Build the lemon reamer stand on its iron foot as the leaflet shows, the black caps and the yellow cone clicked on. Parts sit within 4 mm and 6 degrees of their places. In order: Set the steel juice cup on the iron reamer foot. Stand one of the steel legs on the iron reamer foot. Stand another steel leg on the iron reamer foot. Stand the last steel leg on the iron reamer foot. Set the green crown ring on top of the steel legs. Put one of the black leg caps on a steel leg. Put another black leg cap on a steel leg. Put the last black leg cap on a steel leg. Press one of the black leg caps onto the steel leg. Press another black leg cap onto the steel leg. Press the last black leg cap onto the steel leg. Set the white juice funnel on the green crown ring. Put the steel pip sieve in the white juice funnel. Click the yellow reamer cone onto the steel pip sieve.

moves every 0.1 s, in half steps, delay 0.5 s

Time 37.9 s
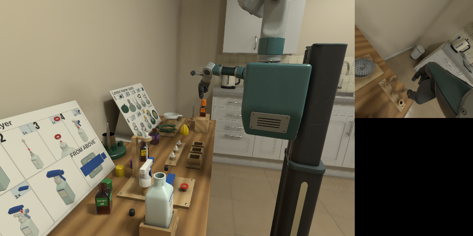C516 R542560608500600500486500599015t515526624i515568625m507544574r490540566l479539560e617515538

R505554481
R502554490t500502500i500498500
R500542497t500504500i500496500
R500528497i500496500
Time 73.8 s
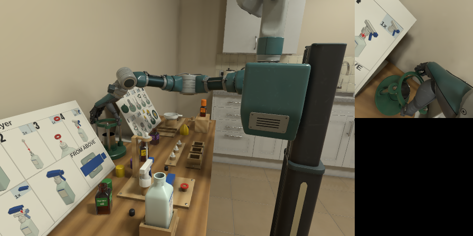C516 R424566464502600505401501516096t515485621i521608623m502613623r488604622l472602604e516528506

R502456496t500492495m501506495r500509495
R502466496t499494497i500505497m501503498r500510494
R502484499l500504496
R502492499m500499500
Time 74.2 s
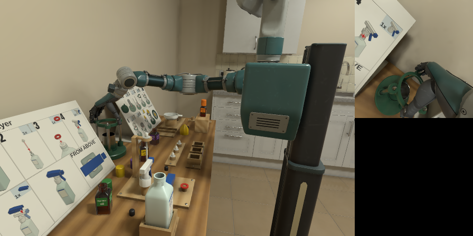C516 R424565464502600505401501516096t515482620i520611621m503616622r488607621l472604602e516528506

hold
hold
Rt500501500m500499500
Rt500503502i498496503m500485503r499492503l499501500
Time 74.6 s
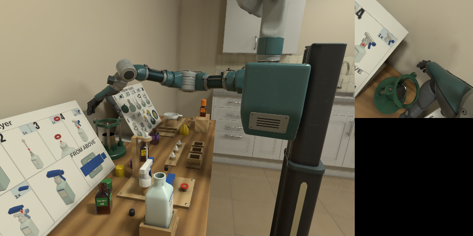C516 R424558464502600505401501516096t515473614i521620615m504622616r488619614l472616593e515524505

Rt501508505i496491506m500446494r499457504l501480512
Rt500512508i495487508m501431473r501426480l504444510
Rt500512506i497489506m502446460r503434455l507427482
Rt500508504r502465457l506447455
Rr501492474l503479462
Rm501498493r501499494
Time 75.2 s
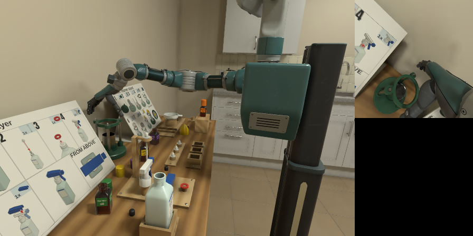C516 R424558464502600505401501516096t515473615i520620616m504617617r488620613l472617593e515524505

Rr500500498l501500498
R511490491500496500500t500507502i500495502r500500497l500501496
R531474481500492500500t499512502i499489502
R559466468501486502500t499514501i499489501
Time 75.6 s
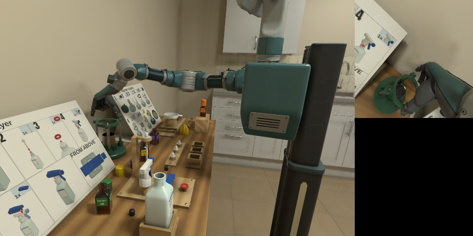C516 R424558464502600505401501516075t515486622i516606623m505546582r489541577l478540580e515524505

R584474455503482500500t500510500i500488500r500500499e525494534
R600488445503478500500i500490500e528500534
R603496440503478500500i500489500e524502530
R604500434503478500500t500502498i500489500e518502522
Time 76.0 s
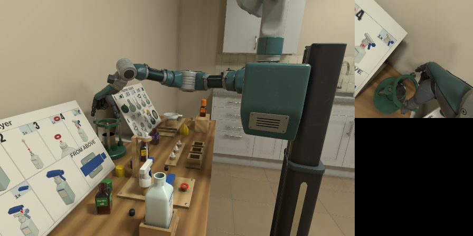C516 R424557463502600505401501515070t515489623i516605624m506544575r490540569l479539562e515524506

R601500431503478497500t500508500i500489500e510502512
R598496427503478497500t500511500i500488500
R591498419502478499500t500511500i500494500
R585500411502478499500t500509500i500494500
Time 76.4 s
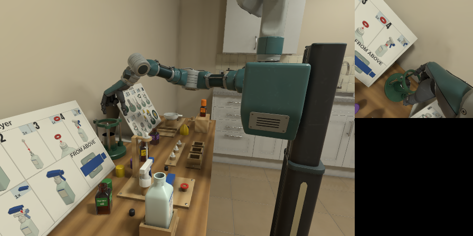C516 R439552456499600507400499503047t515504626i515588626m506544575r490540566l478539560e520523512

R574498404502478499500t500510500i500497500
R561496397503478500500t500500499i500495499m500500499
R545498390503478500500t501506499i501491498m500500498r500500498l501500499
R525498385503478500500t500504500i500501500m499500500r500501500l501500500e450488419
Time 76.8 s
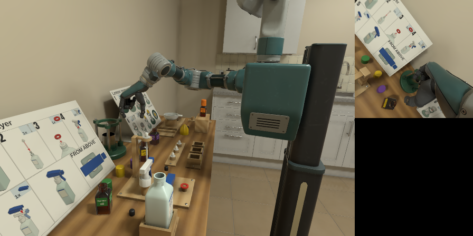C516 R460551443498600509401499488033t515511625i515574626m506544575r490540566l478539559e522523515

R506500380503478500500t500507499i500497499m499500500r500500499e452486408
R494506381503478500500t499500500i499505501m500500501r500500501e458490403
R488516384503478500500t500500501e466480410
R488532389501478502500t500499501e476460422
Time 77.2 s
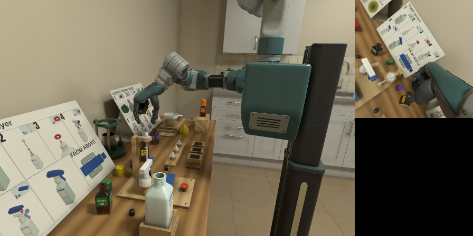C516 R475551425495599510404498473020t515521625i515568625m507544574r490540566l478539559e516523507

R487550398501478502500i500501500e481466425
R487568410501478502500e486498434
R489586426501478502500e492548445
R493600444500478503500e497576458
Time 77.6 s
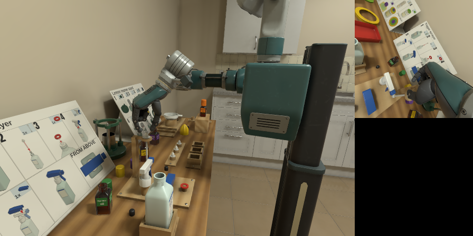C516 R477551401494599511409499458014t515526624i516565625m506544574r490540566l479539559e506520489

R497610461500478503500e507602477
R498608476503480503500e518622488
R500598487501482502500e526622494
R503578495501486502500e528598500
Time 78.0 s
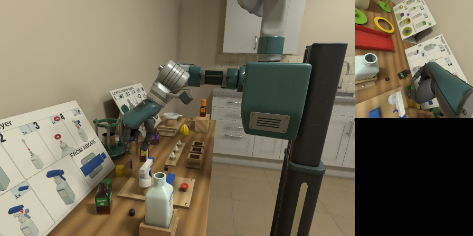C516 R475561380492599513417500445016t515525625i515569625m506544574r490540566l479539559e502515472

R503552500e521562504
R503528500500496503500e513532503
Re505514503
hold
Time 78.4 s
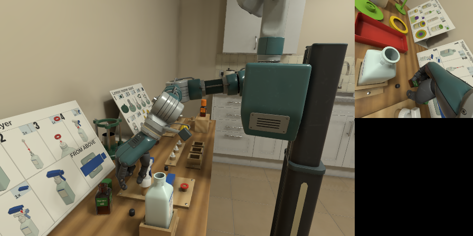C516 R473582371489599513426500433016t515525625i515569625m506544574r490540566l479539559e503534466

hold
hold
hold
hold
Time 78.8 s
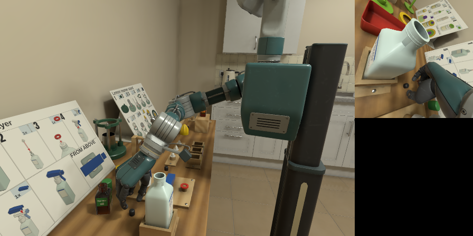C516 R473593370488598512431500428016t515525625i515569625m506544574r490540566l479539559e507548465

hold
R501500502
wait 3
R502502499
R500508500
R500512500
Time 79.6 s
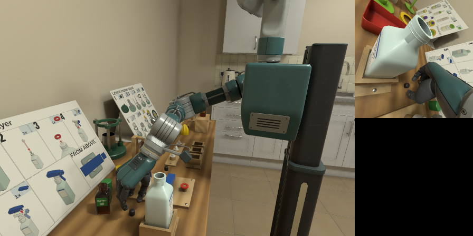C516 R473594370487598512431500428016t515525625i515569625m506544574r490540566l479539559e507549466

R500512500e506514498
R502512499e509520495
R502512499e510524497
R500512500e510524497
R500512500
R503512500
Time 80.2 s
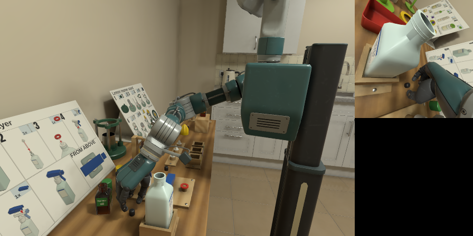C516 R473595371487598512431500428016t515525625i515569625m506544574r490540566l479539559e508549466

R503512500
R503512500
R502510499
R502500499
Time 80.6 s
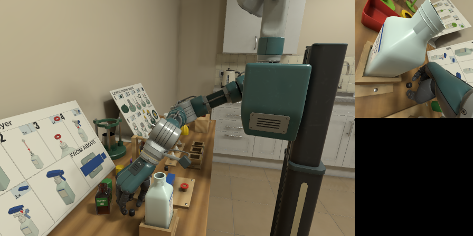C516 R473598370487598512431500428016t515525625i515569625m506544574r490540566l479539559e509554465

hold
hold
hold
hold
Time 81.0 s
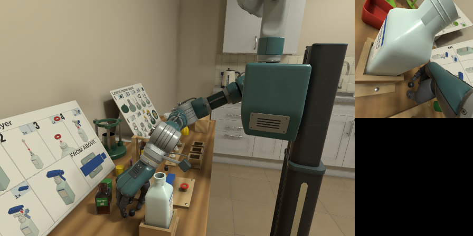C516 R473600370487598512431500428016t515525625i515569625m506544574r490540566l479539559e510555465

hold
R500498500t501505500i500497500
Rt501506500i500496500
Rt500506500i500495500
R503498500t500505500i500495500
Rt499505500i500495500
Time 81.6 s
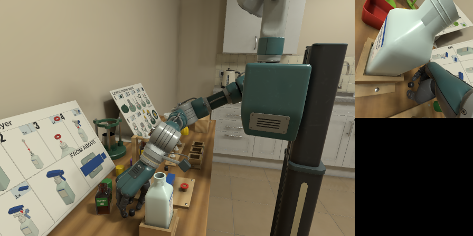C516 R473600370487598512431500428016t515525625i515569625m506544574r490540566l479539559e510555465

Rt500505500i500495500
Ri500497500
Rt501505498i501496498r500500499
Rt501509497i501491497m500500497r500500497l500500498
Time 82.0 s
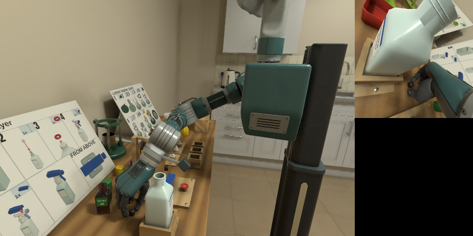C516 R472600370487598512431500428008t515531625i515564625m506544574r490540566l479539559e510555465

Rt501512496i502488496
R502494499m500500497r500500497l500500497
R502468499500504500500m500500497r500500497
R500438500500508500500m500500497r500500497l501501498
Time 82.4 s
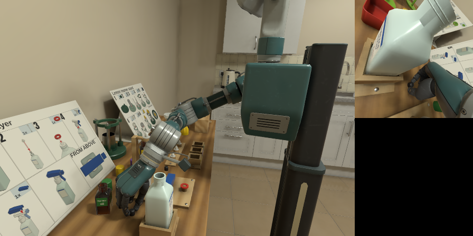C516 R473599371487598512431500428004t515534625i515561626m506544574r490540566l479539559e510555465

R498408501500512500500m500500497r500500497l501501498e479456494
R498392504500516500500e468418495
R497382505500518500500m500500497r500501497l500500498e460380499
R493382508500518500500e466362502
